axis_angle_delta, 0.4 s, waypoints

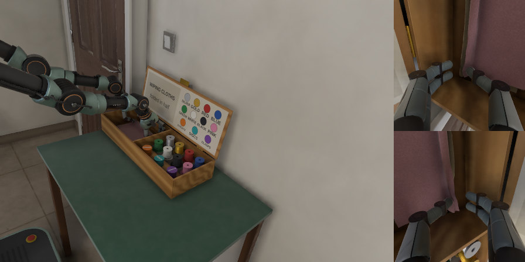R 741 -103 55, 50 5 -86, 87 2 50, 24, tips 0 -21 146, 12 20 147, -12 20 147. L 735 99 55, 50 -2 -87, -87 -2 -50, 24, tips 0 21 145, 12 -20 146, -12 -20 147. Base. Camera 115 -1012 736, 61 62 -50, 76 -64 13

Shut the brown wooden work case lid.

right position: -7.2 0.0 8.0; rotation: 0.11 0.99 0.06 21.8; gripper: 2.5; thumb: 0.0 0.0 0.0; index: 0.0 0.0 0.0; middle: 0.0 0.0 0.0
left position: -7.2 0.0 8.0; rotation: -0.16 0.99 -0.04 21.4; gripper: 2.5; thumb: 0.0 0.0 0.0; index: 0.0 0.1 0.0; middle: 0.0 -0.1 0.0
base: 0.0 0.0 0.0
